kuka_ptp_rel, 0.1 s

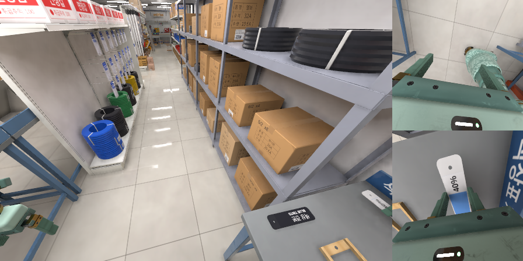R joints 8 104 -65 67 155 -53 137, 179 -741 63, -1 0 -100, 6 -100 0, 45. L joints 27 91 -37 124 109 -92 62, 327 417 127, 0 0 -100, 0 -100 0, 110. Torso joints 367. Base. Head -11 39. Camera 139 -17 575, 76 -15 -63, -20 -98 0

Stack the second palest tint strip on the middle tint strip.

R: PTP_REL {A1 2.22, A2 0.45, A3 -1.60, A4 0.62, A5 -0.37, A6 -0.44, A7 -6.54}
R: GRIP(37.1)
L: PTP_REL {A1 0.05, A2 0.06, A3 0.05, A4 0.09, A5 0.08, A6 -0.06, A7 0.08}
